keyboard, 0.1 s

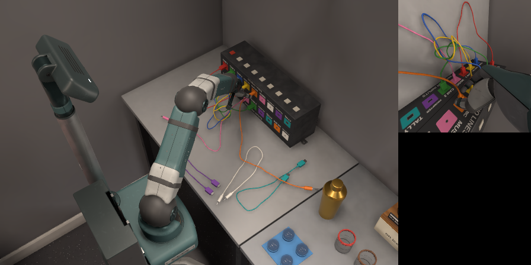R 125 1355 1265, 71 69 14, -50 36 79, 9, tips 15 30 124, 15 64 125, 7 44 72. Base. Camera 1497, -5 78 62, 100 6 0

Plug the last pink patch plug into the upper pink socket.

> middle 0 0 1
